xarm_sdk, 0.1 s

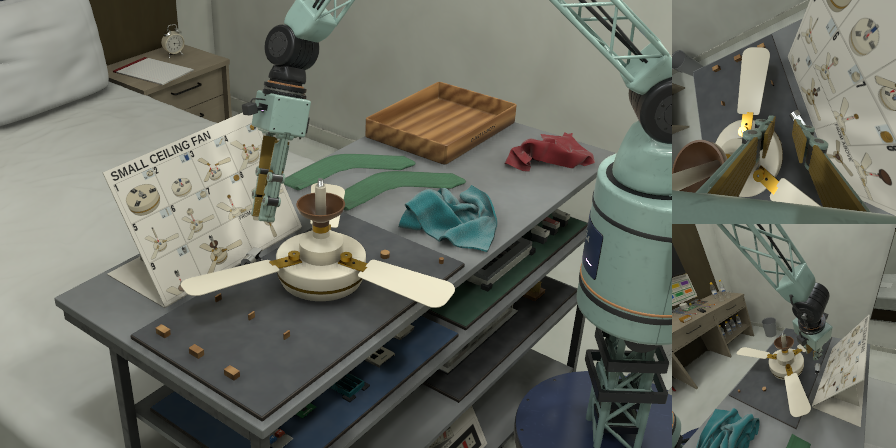R 859 94 954, 16 37 -91, 44 -86 -27, 36. Base. Camera 627 1719 1885, 4 -86 -51, -100 -5 0
arm.set_servo_cartesian([858.6, 94.3, 953.5, -163.7, -17.6, 22.3])
arm.set_gripper_position(175)
base.move(0.0, 0.0, 0.0)

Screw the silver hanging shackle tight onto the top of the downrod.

arm.set_servo_cartesian([866.8, 90.7, 937.5, -167.7, -23.0, 36.2])
base.move(0.0, 0.1, 0.0)
